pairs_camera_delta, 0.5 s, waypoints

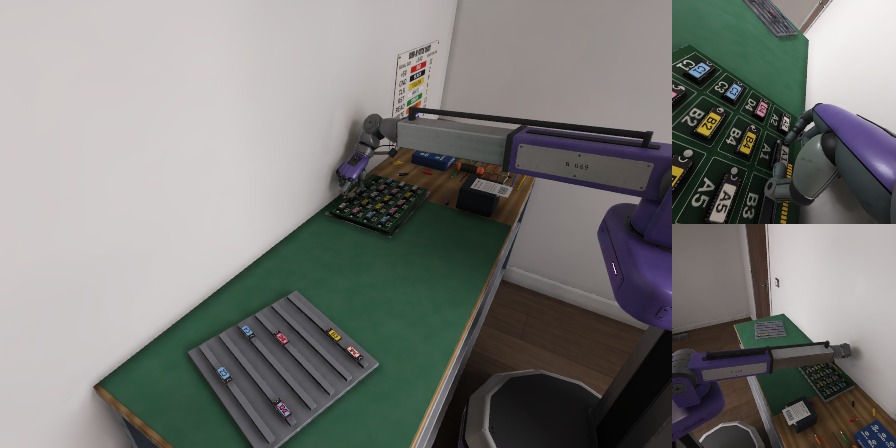R 51 -90 1261, -5 82 57, -68 39 -62, 12, tips 17 25 105, 17 70 106, 7 33 70, -8 29 64, -17 31 57. Base. Camera 654, 2 -83 -55

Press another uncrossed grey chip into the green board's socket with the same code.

position x=+1 y=+6 z=+3 rotation rx=-0.6 ry=+2.1 rz=+1.4 grip=-12 thumb thumb_x=+0 thumb_y=+15 thumb_z=-6 index index_x=+3 index_y=-15 index_z=-7 middle middle_x=+0 middle_y=+0 middle_z=+0 ring ring_x=+0 ring_y=+0 ring_z=-1 little little_x=+1 little_y=+0 little_z=+1
